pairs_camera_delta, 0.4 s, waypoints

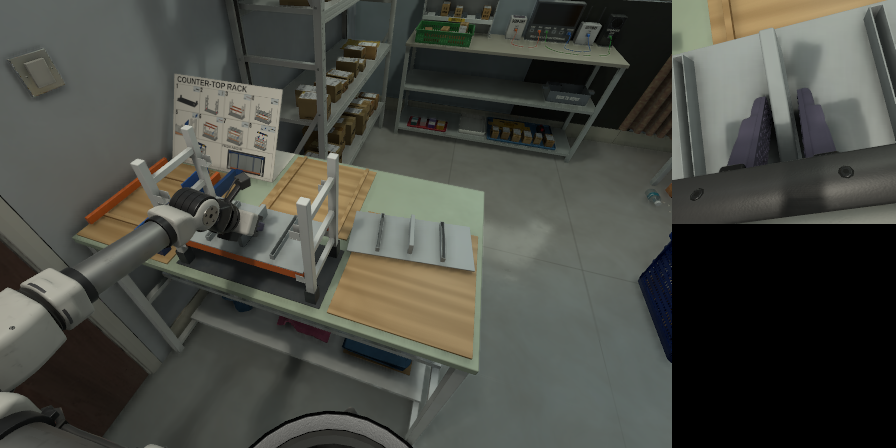R -201 2 770, 21 12 97, 94 24 -24, 24. Base. Head -2 45. Camera 1468, 0 -71 -70

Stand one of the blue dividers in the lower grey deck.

position x=-4 y=-16 z=-34 rotation rx=+0.1 ry=-0.1 rz=+0.1 | base forward=+0 left=+0 turn_left=+0.0 | head pan=+0.0 tilt=+0.1
